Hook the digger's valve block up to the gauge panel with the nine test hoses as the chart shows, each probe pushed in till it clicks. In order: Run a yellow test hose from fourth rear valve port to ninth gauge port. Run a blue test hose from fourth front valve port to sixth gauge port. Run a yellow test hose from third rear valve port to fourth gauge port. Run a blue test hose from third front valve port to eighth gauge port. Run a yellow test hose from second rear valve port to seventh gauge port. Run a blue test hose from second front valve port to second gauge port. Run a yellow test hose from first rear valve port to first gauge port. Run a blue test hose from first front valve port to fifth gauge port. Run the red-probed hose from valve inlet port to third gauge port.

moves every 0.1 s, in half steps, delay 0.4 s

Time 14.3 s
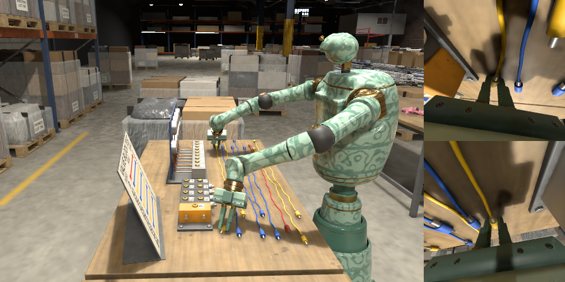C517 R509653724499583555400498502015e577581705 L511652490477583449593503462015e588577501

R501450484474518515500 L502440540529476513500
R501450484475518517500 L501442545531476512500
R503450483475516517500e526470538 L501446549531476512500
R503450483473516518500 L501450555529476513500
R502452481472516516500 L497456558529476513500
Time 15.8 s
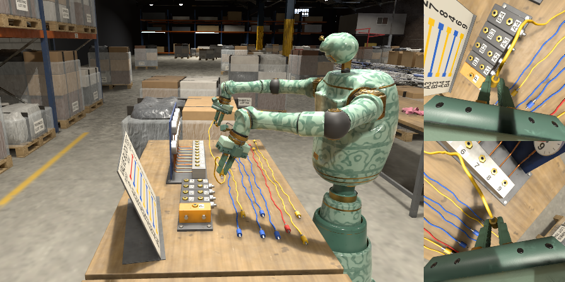C517 R508615709468595497421475556015e595564732 L509617530459591502583536542015e594563492

R453484487473516520500 L457480553531476514500
R451490489475516519500 L450482546529478515500
R451494489475518517500 L445484541529478515500
R449496490475518517500 L438488535529476513500
R449498490475516519500 L434490529529476515500
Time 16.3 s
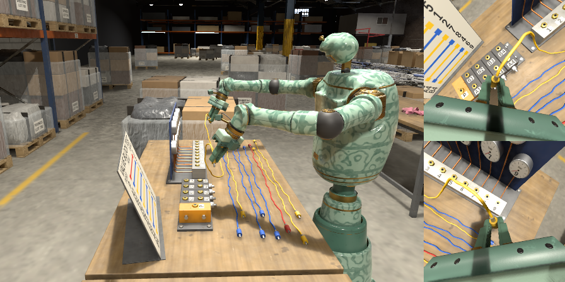C517 R497609705452586482435479573015e594566730 L500611546446583515566530568015e589564497

R453508491475516519500 L434496527529476515500
R457518490475516517500 L436500525529476515500
R472532493477516517500 L439514522527476513500
R489542496478514514500 L449528520523480512500
R504546499482512514500e521528512 L472544514518484511500
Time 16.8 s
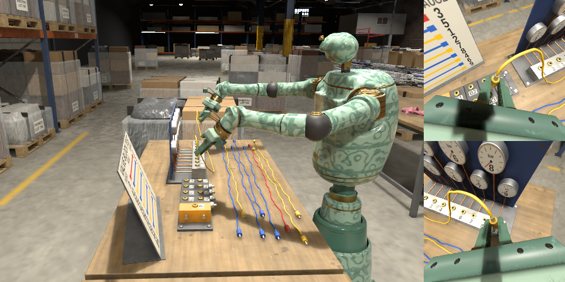C517 R483609703436572473450488586015e591571727 L484609556433570523547516587015e583569506

R510542500486510511500 L497552505516486509500
R510536498491506506500 L508552498511490506500
R508530500494502503500 L510544498e510522498
R508524500 L510534500
R506518501 L508524500500500500500
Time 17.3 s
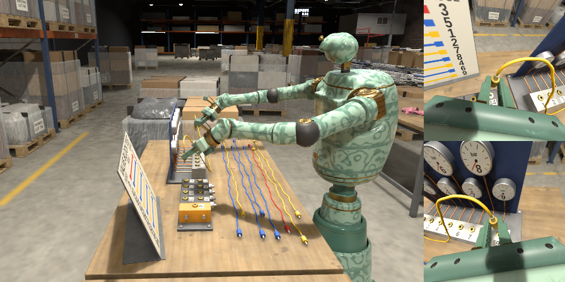C517 R480618702425559470461498592015e592577726 L473616560423560524532503595015e579576514

hold
R502502500
L502498500
hold
R502498500
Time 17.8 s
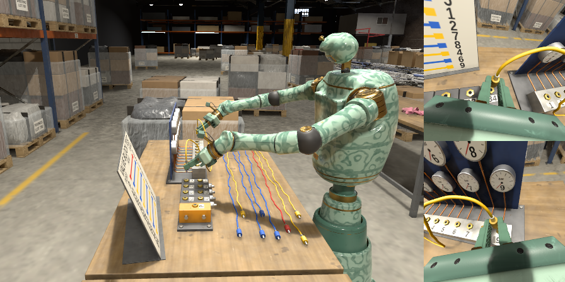C517 R482625702423556469462500593015e595582727 L475625560421557524529500596015e582583513

hold
hold
hold
hold
hold
